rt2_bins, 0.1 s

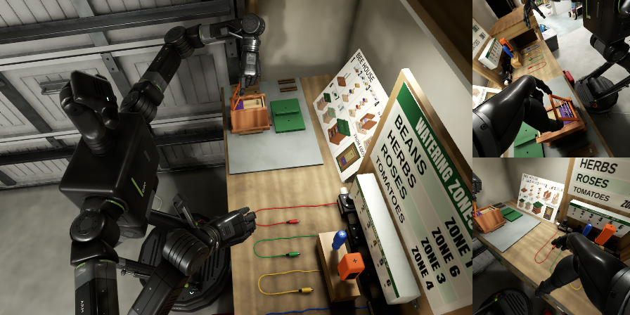R 367 -164 257, -19 46 -87, 92 39 0, 96, tips 15 -12 123, 21 106 124, 4 106 125, -13 107 122, -28 104 102. L 366 393 222, -28 -4 -96, -15 99 0, 42, tips 15 -7 125, 15 -83 125, 6 -45 63, -10 -43 56, -22 -41 51. Base. Camera 486 -492 1015, -12 57 -81, 99 7 -9

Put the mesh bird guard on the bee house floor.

0 128 128 128 128 128 128 0 128 128 128 128 128 128 128 128 128 128 128 128 128 128 128 126 128 128 129 124 128 183 128 128 128 128 128 128 128 128 128 128 128 128 128 128 128 128 128 128
